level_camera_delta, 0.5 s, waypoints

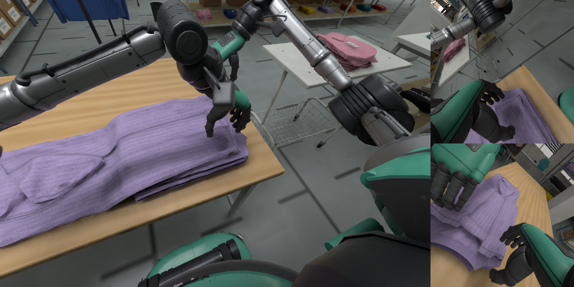R 35 290 437, 3 100 1, -92 3 -39, 60, tips 15 9 124, 21 84 125, 4 84 125, -13 85 122, -28 87 109. L 43 288 249, -11 99 -4, -91 -12 -40, 60, tips 15 -9 124, 21 -84 125, 4 -85 125, -13 -84 122, -28 -87 109. Base. Head -22 44. Camera 425, 5 81 58, 100 -7 0

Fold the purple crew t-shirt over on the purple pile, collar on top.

R496499498500500500499t500500500i500500500m500500500r500500500l500500500 L496499499500500499500t500500500i500500500m500500500r500500500l500500500 B499607501 E500500
